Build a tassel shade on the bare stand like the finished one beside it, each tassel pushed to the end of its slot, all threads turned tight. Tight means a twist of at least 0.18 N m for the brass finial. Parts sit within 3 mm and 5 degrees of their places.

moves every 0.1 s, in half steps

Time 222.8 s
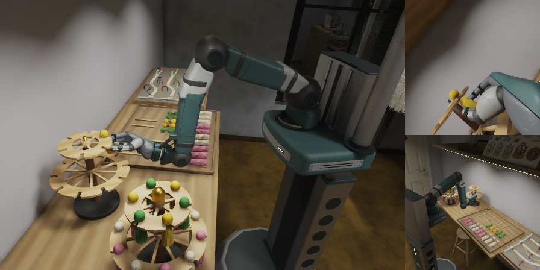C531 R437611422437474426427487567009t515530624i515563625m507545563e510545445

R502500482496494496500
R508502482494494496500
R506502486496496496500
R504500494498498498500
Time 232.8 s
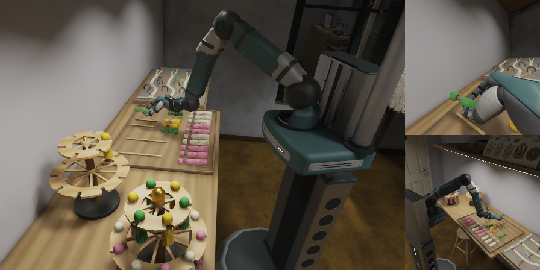C531 R443638535418556487475484595009t515530624i516563625m507545563e523534498

R438474412498486532500
R442474408498486532500
R448472404496484532500
R454472402494484532500
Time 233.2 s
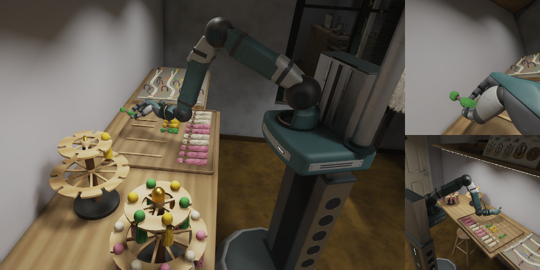C531 R430632516409536478469480593009t515530624i516563625m507545563e517539490

R460472398492482532500
R466474396492482532500
R472472394492480532500
R478472394490480532500
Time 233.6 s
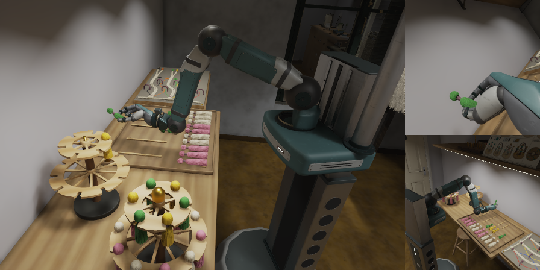C531 R423625494407514465462477590009t515530624i516563625m507545563e511544481

R486472392488480530500
R492472392488478530500
R498474392488478530500
R504476390488476530500
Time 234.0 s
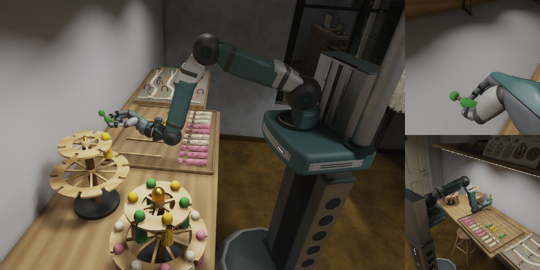C531 R422618472413491451454476585009t515530624i516563625m507545563e507549470

R510474390486476530500
R516476392484474528500
R522478392484474526500
R524482396486474524500
